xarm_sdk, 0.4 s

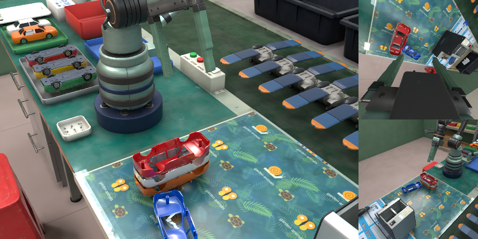R 290 -2 267, 44 0 -90, 82 41 40, 80. Camera 799 -322 581, -70 42 -58, 51 86 -1
arm.set_servo_cartesian([289.8, -1.9, 266.7, 156.1, 10.5, 112.0])
arm.set_gripper_position(850)

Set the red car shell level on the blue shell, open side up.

arm.set_servo_cartesian([288.2, -28.7, 180.3, 172.3, 1.4, 93.3])
